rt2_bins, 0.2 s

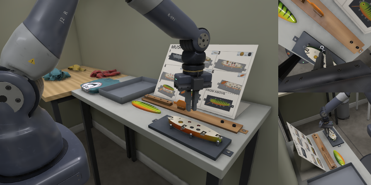R 521 -157 80, 1 0 -100, 82 -57 0, 10. Base. Camera 40 -438 332, 62 71 -33, 74 -67 -6

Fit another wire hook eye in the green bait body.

0 116 91 127 127 128 170 238 128 128 128
